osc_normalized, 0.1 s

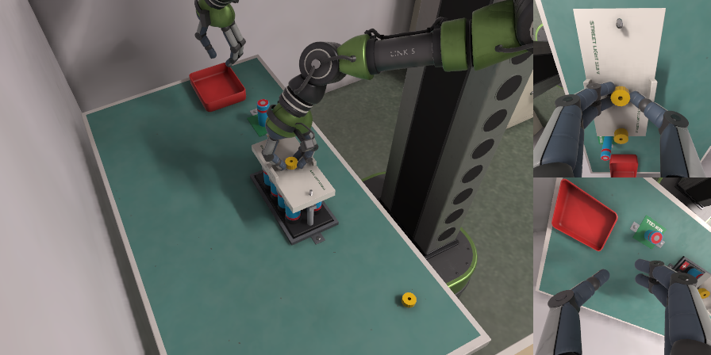R 363 -285 904, 0 0 -100, -58 82 0, 35, tips 0 -26 145, 12 26 146, -12 26 146. L 348 33 833, 0 0 -100, 100 -10 0, 19, tips 0 18 146, 12 -18 147, -12 -18 147. Base. Camera 635 618 1557, -24 -60 -76, -90 43 -6

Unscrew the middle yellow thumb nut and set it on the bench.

[0.000, 0.000, 0.000, 0.000, 0.000, 0.000, 0.44, 0.000, 0.000, 0.000, 0.000, 0.000, 0.000, 0.000, 0.000, 0.000, 0.001, 0.001, -0.006, -0.001, -0.001, 0.308, 0.94, 0.000, -0.024, -0.012, 0.000, 0.022, -0.011, 0.000, 0.015, -0.011, 0.000, 0.000, 0.000]
